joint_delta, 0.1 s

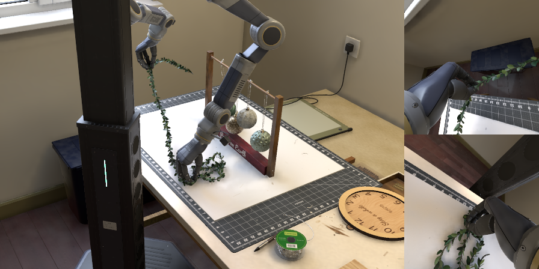R joints -107 -46 -10 73 -34 4 17, -11 -235 84, 6 -6 -100, -64 77 -9, 1, tips 15 38 125, 21 55 126, 4 54 125, -13 54 122, -28 55 110. L joints -37 49 51 27 -68 -70 100, 559 81 221, -5 -17 -98, -25 -95 18, 0, tips 15 -41 124, 22 -52 126, 6 -52 126, -12 -47 122, -28 -49 109. Torso joints 831. Camera -1387 -538 1088, 84 17 -51, 21 -98 3

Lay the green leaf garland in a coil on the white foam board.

R507476497538504485502523t500489499i500514499m500511500r501510500l500510500 L493495501511504499492500t505461476i497524488m499512493r500500500
